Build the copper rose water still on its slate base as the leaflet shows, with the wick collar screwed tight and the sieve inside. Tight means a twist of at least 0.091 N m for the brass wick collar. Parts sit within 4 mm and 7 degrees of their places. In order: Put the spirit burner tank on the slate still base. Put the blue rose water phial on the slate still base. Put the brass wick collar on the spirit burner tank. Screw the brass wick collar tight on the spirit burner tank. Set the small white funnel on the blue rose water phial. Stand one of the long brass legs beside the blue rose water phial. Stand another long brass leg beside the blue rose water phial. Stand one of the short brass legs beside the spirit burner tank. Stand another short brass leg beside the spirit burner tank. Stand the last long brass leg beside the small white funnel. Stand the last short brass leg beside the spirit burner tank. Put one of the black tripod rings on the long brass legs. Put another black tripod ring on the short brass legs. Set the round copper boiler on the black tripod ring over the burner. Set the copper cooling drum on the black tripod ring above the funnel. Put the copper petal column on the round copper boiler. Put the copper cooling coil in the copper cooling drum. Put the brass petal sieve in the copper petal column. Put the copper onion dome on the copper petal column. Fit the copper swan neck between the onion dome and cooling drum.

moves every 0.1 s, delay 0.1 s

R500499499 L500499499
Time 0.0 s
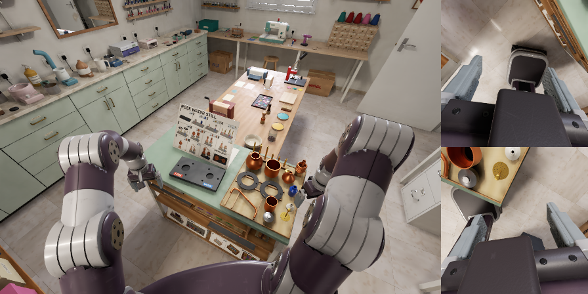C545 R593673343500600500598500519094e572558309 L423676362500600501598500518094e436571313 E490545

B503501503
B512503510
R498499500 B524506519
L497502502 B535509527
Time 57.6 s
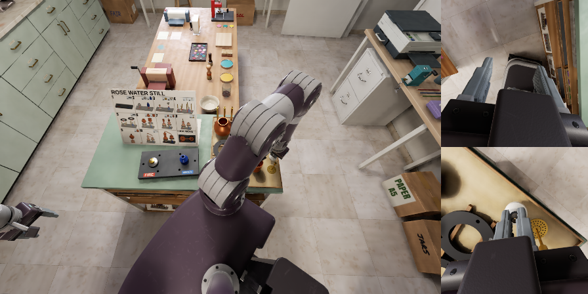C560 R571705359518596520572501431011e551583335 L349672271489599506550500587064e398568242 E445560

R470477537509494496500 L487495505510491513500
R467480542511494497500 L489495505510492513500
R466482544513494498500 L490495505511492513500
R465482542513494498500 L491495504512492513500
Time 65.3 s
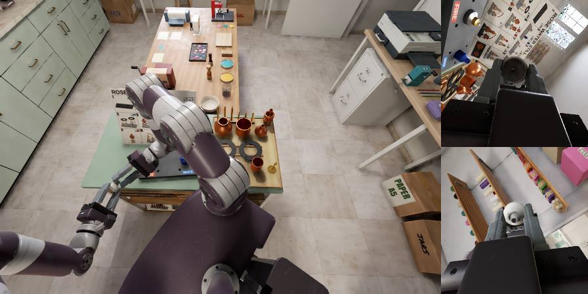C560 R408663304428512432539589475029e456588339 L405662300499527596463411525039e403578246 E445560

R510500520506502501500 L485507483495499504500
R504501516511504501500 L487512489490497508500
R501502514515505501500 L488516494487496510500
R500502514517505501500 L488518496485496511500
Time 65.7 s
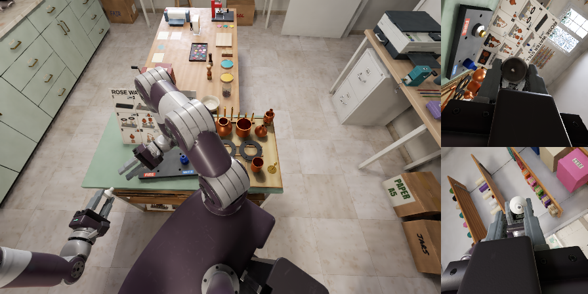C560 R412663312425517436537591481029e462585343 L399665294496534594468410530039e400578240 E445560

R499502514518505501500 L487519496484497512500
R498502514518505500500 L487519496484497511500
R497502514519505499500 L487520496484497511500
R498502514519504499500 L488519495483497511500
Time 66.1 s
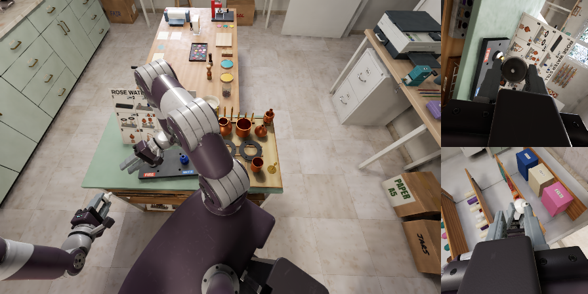C560 R411665319420531448535594503029e464579341 L393674293484552584480415549039e403575243 E445560

R498502515519504499500 L489518495483498511500
R498502515518504498497 L490517497483499510500
R499502514518503497500 L492516498483499509500
R499502515519502497500 L494514498483500509500
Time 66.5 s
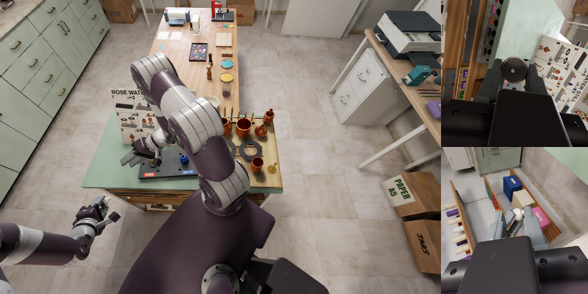C560 R409666326418545464537589526029e466572337 L388682291473567569491427568039e407575248 E445560

R498501515519503497500 L496512499482502510500
R499501515518503497500 L499511501483503509500
R499501515519502496500 L504510506486506508500
R499501515519502495500 L509509511490511508500
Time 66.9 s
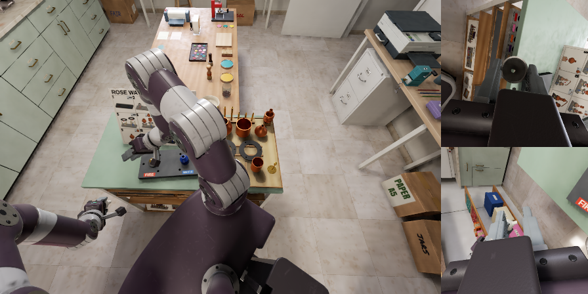C560 R409667333419555481542577548026e466567333 L386688291465579551501446584039e413575255 E445560

R499501515518502495500 L516506516494515507500
R499501515518501494500 L522502520497517506500
R500501515518501493500 L527499522497518506500
R502500514518501493500 L529497522497518505500
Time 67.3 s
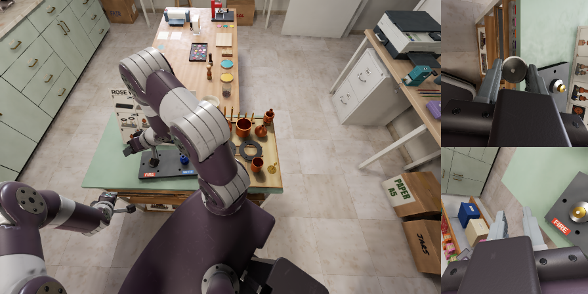C560 R408668340423564499547558566026e466564327 L392691298466581549524457587039e418577261 E445560

R503500514518501493500 L530496523498518505500
R503500513518501493500 L529496523498519505500
R503500513518501492500 L530496523498519505500
R504500512517501491500 L531496523499518506500
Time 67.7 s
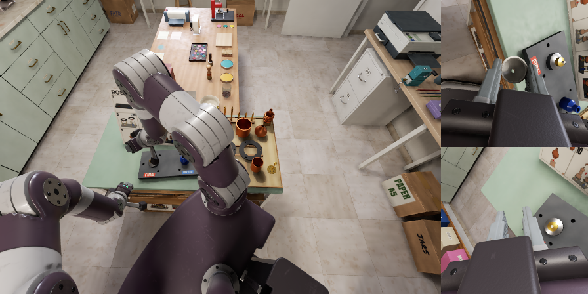C560 R408668346430569518553534578026e466562322 L404690309473580553550464579039e426576266 E445560

R505500512517501491500 L531496523499518506500
R507500512516501491500 L531496523499519506500
R513500516510503491500 L531495523499518506500
R521500520503507492500 L531495524499518506500
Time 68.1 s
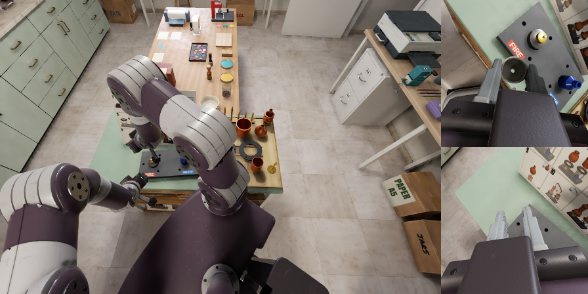C560 R411669353441571537556504582026e465562318 L419689321482579558575473560039e436576271 E445560

R534501522498510493500 L532495525499518506500
R547502522495513493500 L533496525499518506500
R553502522494514494500 L533496525500518507500
R553502522494515494500 L533495525500518507500
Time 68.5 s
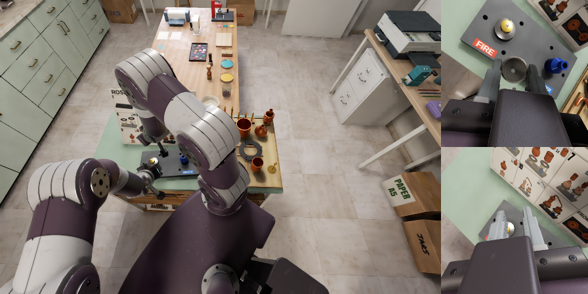C560 R424670361453578542567500574026e470560321 L432687331489579560589482541039e442577273 E445560

R554502523494516494500 L534495525500518507500
R553502523493517494500 L534495526500518507500
R553502525493517494500 L534496527501518507500
R552502526493517494500 L533498525501517507500
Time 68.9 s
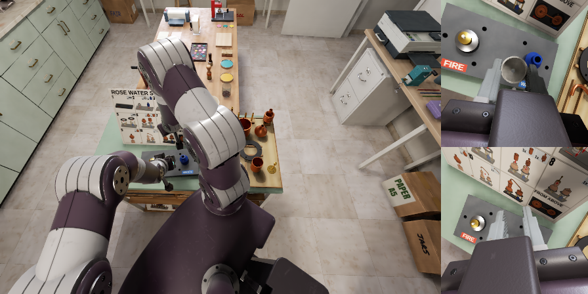C560 R447671372469585542581501558026e479557326 L446686343496579561598492516039e450579276 E445560

R551502528492517495500 L525506518501512505500
R549501529492516496500 L514513509501507503500
R549501531492516496500 L506510503
R548501532492515497500 L501503500
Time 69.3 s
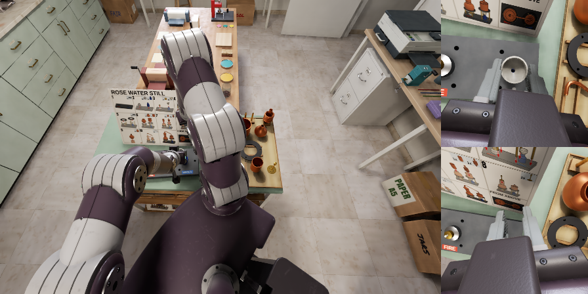C560 R467672384485592537593501537026e488557333 L456688351501578562600501497039e455584279 E445560

R548502534492514498500
R547503536492514498500
R544504536492513498500 L500499499500500500500
R542504538492511498500
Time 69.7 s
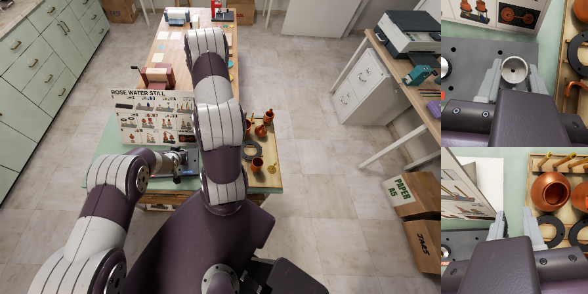C560 R486674399494596527598501517026e497561343 L457689352502578562600501497039e455585280 E445560

R540505538492510498500
R538505536492510498500 L500499498
R531504529494508499500
R522503520497505499500
